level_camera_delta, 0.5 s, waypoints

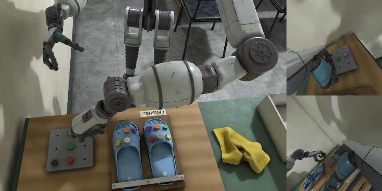R -300 716 679, 75 25 -61, -61 -9 -79, 119, tips 21 -14 152, 30 130 154, 6 130 155. L -163 772 333, 4 100 -9, 94 -1 34, 3, tips 24 -41 133, 27 -74 135, 9 -55 79. Base. Camera 875, 3 83 56, 100 -4 0

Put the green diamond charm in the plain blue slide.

R500500499t500500500i500500500 L570488523481451475498t501495498i501504498m500500500 B500500500
